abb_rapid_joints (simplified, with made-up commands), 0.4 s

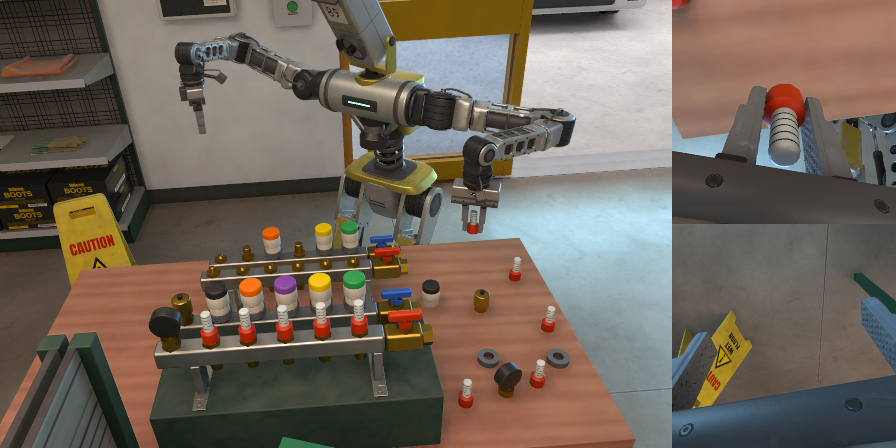R joints 17 104 0 109 -71 102 -121, 320 -440 1099, 0 0 -100, 65 76 0, 110. L joints 104 114 -101 136 -93 96 39, 224 413 957, 0 1 -100, 29 -96 -1, 28. Torso joints 414. Base. Camera 1384 872 1759, -67 -51 -54, -58 81 -5
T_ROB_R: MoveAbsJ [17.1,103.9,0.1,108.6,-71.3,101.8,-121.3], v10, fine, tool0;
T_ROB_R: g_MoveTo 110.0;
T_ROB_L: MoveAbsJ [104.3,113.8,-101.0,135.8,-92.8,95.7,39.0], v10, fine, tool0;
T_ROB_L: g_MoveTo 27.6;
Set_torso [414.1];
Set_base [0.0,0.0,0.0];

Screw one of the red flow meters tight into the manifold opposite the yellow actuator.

T_ROB_R: MoveAbsJ [17.1,103.8,-0.1,108.6,-71.5,101.8,-121.3], v10, fine, tool0;
T_ROB_L: MoveAbsJ [105.2,91.0,-101.8,131.9,-87.9,92.9,74.8], v300, fine, tool0;
T_ROB_L: g_MoveTo 17.6;
Set_base [-0.2,0.0,0.0];
